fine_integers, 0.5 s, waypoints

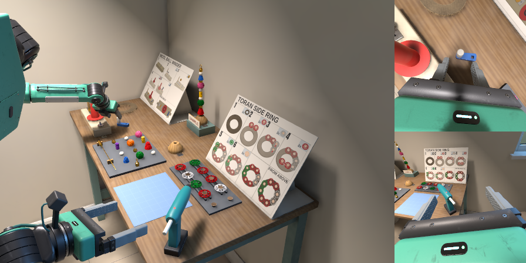R 493 -144 265, 68 71 -19, 73 -67 12, 110. L 149 767 70, 12 60 -79, 98 -19 0, 50. Base. Camera 693 -655 742, -8 88 -46, 100 9 0
49323,-14353,26519,-19085,-9644,-16685,11000,14907,76697,6987,-20335,-16748,-7030,5015,0,0,0

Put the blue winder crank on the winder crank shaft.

49334,-14317,26517,-19075,-9640,-16694,11000,15481,80341,3255,-20395,-16818,-6996,5015,2,15,-2
